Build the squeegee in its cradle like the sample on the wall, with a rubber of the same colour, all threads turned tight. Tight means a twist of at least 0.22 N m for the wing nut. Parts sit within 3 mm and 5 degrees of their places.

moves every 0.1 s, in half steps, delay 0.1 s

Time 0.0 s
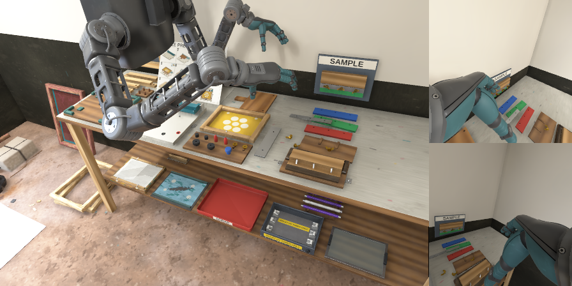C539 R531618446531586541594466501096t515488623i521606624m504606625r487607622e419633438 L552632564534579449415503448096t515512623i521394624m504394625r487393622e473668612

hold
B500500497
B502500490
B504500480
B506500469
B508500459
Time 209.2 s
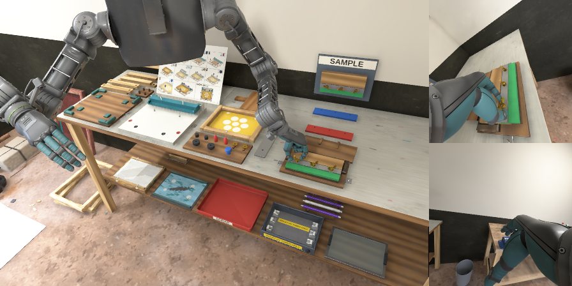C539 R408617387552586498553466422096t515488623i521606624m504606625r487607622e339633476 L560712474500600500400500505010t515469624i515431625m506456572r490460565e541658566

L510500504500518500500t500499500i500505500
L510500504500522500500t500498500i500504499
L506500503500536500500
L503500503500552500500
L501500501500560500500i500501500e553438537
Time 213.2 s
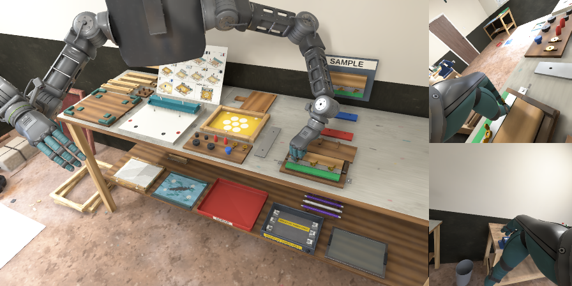C539 R408617387551586498553466422096t515488623i521606624m504606625r487607622e339633476 L563711474500600499586500550000t524463623i516440625m507456564r490457557e578616559

L496504504501554499500
L496504504501550499500
L496504504501534501500
hold
hold
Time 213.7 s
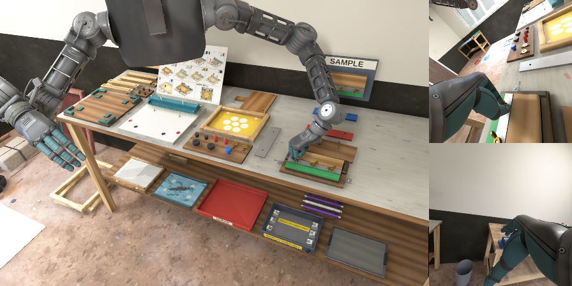C539 R408617387551586498553466422096t515488623i521606624m504606625r487607622e339633476 L563711473499600499599501516000t526462623i516441625m507456564r490457557e576624552

L500500503500500500500
hold
hold
hold
hold
L501500501500500500500
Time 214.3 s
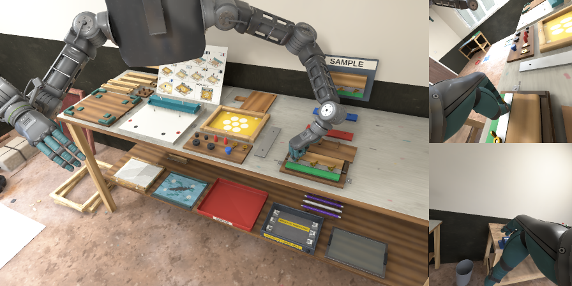C539 R408617387551586498553466422096t515488623i521606624m504606625r487607622e339633476 L563711473499600499598501517000t527462623i516440625m507456564r490457557e575624552

hold
hold
hold
L497502503503480500500t493497500i501508498m500499499r500500499
L494504506503452500500t492507501i500498499m500500502r500501502
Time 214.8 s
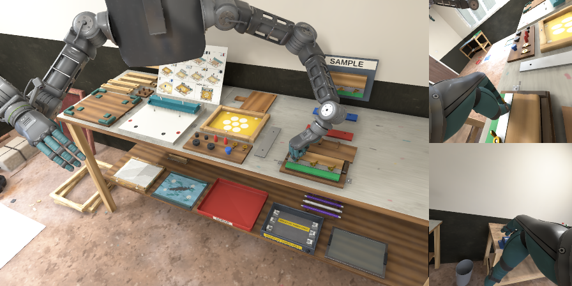C539 R408617387551586498553466422096t515488623i521606624m504606625r487607622e339633476 L563711473499600499598501519000t527461623i516440625m507456563r490457557e575624553

L494500506503432500500t490522502i499483501m500501508r500503506
L494496506501426501500t491526501i499475500m499501510r500501507
L496486501500432500500t493527500i500475500r500501506e518432524
L499476499500446500500t497514499i500487499m500500504r500500505e517430514
L496462496499470501500i500496500m500500502
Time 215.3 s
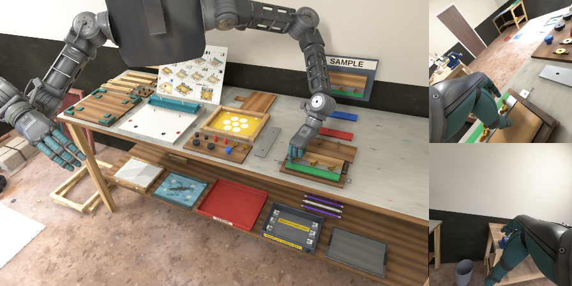C539 R408618387552586498553466422096t515488623i521606624m504606625r487607622e339633476 L562710474500600500573499569039t516489625i515416625m506456573r490459564e579612561

L494452500500486503500e498480530
L487436507504480507500e483512559
L482422513511464514500e468534582
L473422518513448521500t500499500e454550593
L469432520513438524500e443562590
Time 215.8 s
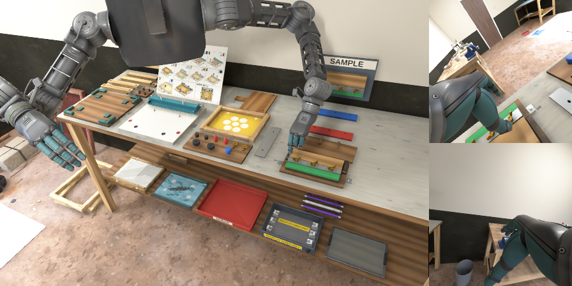C539 R408617387552586498553466422096t515488623i521606624m504606625r487607622e339633476 L559694476493600504553501585042t515493624i515414626m506456574r490459566e577609572

L466440522511434528500e427574586
L467442521510436530500e416582577
L473452518504444527500e413580560
L479464515503458520500e420570542
L487480507500476511500e450544521
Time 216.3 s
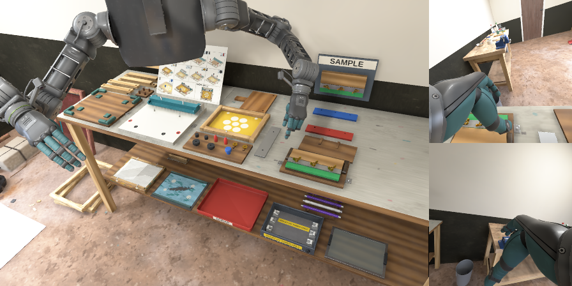C539 R408618387552586498553466422096t515488623i521606624m504606625r487607622e339633476 L551680481469595500503501600041t515492624i515414626m506456574r490459566e558627592

Le480518506
L500500500
hold
hold
hold
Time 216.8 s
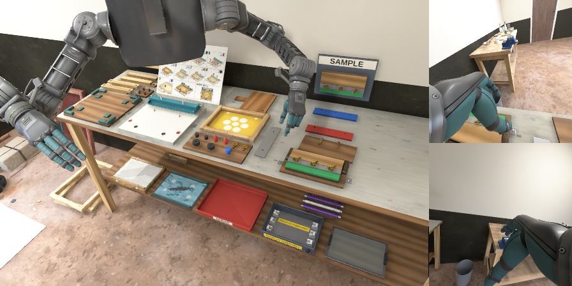C539 R408617387551586498553466422096t515488623i521606624m504606625r487607622e339633476 L549678481466594498496500600041t515492624i515414626m506456574r490459566e552632595

hold
hold
hold
hold
hold
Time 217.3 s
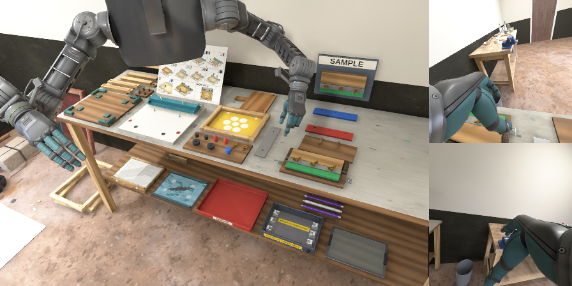C539 R408617387551586498553466422096t515488623i521606624m504606625r487607622e339633476 L549678481466594498496500600041t515492624i515414626m506456574r490459566e552632595

hold
hold
hold
hold
hold
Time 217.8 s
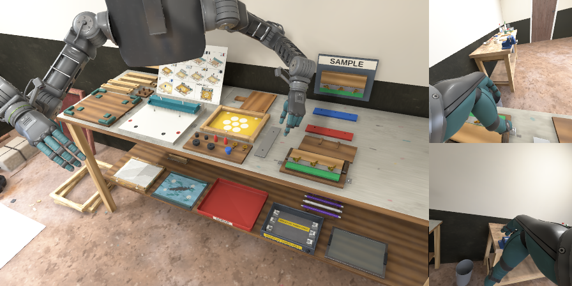C539 R408617387551586498553466422096t515488623i521606624m504606625r487607622e339633476 L549678481466594498496500600041t515492624i515414626m506456574r490459566e552632595

done
